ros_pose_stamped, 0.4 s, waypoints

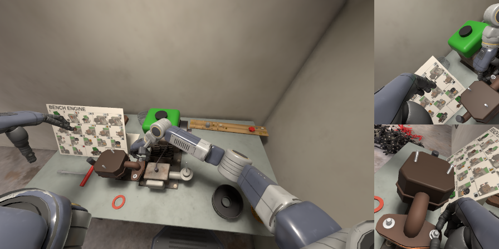R 385 257 106, -25 4 -97, 20 98 -1, 5, tips 17 31 106, 18 61 107, 7 43 72, -10 40 64, -22 39 58. L 298 434 362, 0 0 -100, -98 17 0, 96, tips 15 12 123, 21 -106 124, 4 -106 125, -13 -107 122, -28 -104 102. Base. Head 5 47. Camera 112 8 675, 68 5 -73, 8 -100 0
right_pose: {position: {x: 0.3846, y: 0.2574, z: 0.1056}, orientation: {x: -0.100, y: -0.987, z: -0.007, w: 0.126}}
right_gripper: {position: 0.0055}
right_thumb: {thumb_x: 0.0172, thumb_y: 0.0314, thumb_z: 0.1061}
right_index: {index_x: 0.0183, index_y: 0.0608, index_z: 0.1071}
right_middle: {middle_x: 0.0066, middle_y: 0.0430, middle_z: 0.0720}
right_ring: {ring_x: -0.0099, ring_y: 0.0401, ring_z: 0.0641}
right_little: {little_x: -0.0215, little_y: 0.0395, little_z: 0.0576}
left_pose: {position: {x: 0.2979, y: 0.4344, z: 0.3617}, orientation: {x: 0.643, y: -0.766, z: -0.001, w: 0.001}}
left_gripper: {position: 0.0960}
left_thumb: {thumb_x: 0.0151, thumb_y: 0.0120, thumb_z: 0.1231}
left_index: {index_x: 0.0211, index_y: -0.1057, index_z: 0.1242}
left_middle: {middle_x: 0.0040, middle_y: -0.1062, middle_z: 0.1253}
left_ring: {ring_x: -0.0125, ring_y: -0.1069, ring_z: 0.1215}
left_little: {little_x: -0.0281, little_y: -0.1044, little_z: 0.1022}
base: {forward: 0.0000, left: 0.0000, turn_left: 0.000}
head: {pan: 0.081, tilt: 0.821}

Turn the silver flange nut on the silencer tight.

right_pose: {position: {x: 0.3849, y: 0.2576, z: 0.1063}, orientation: {x: -0.066, y: -0.989, z: -0.007, w: 0.129}}
right_gripper: {position: 0.0000}
right_thumb: {thumb_x: 0.0176, thumb_y: 0.0360, thumb_z: 0.1049}
right_index: {index_x: 0.0184, index_y: 0.0573, index_z: 0.1059}
right_middle: {middle_x: 0.0066, middle_y: 0.0431, middle_z: 0.0715}
right_ring: {ring_x: -0.0100, ring_y: 0.0402, ring_z: 0.0632}
right_little: {little_x: -0.0207, little_y: 0.0395, little_z: 0.0574}
left_pose: {position: {x: 0.2982, y: 0.4342, z: 0.3616}, orientation: {x: 0.643, y: -0.766, z: 0.001, w: 0.003}}
base: {forward: 0.0002, left: -0.0003, turn_left: 0.000}
